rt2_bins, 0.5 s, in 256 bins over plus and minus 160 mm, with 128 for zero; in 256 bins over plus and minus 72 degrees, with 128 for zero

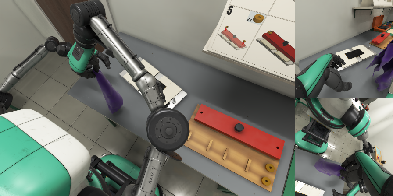R 426 132 309, 28 13 -95, -92 33 -22, 0, tips 16 43 123, 21 55 125, 4 52 125, -12 48 122, -28 51 109. L 506 244 139, -20 -52 -83, -93 38 -1, 60, tips 15 -9 125, 21 -84 126, 4 -85 125, -13 -85 121, -27 -87 109. Base. Camera 250 -245 783, 33 31 -89, 52 -85 -10

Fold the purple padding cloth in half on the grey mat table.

0 128 128 128 128 128 128 255 128 128 128 128 128 128 128 128 128 128 128 128 128 128 128 128 128 128 128 128 128 94 128 128 128 128 128 128 128 128 128 128 128 128 128 128 128 128 128 128
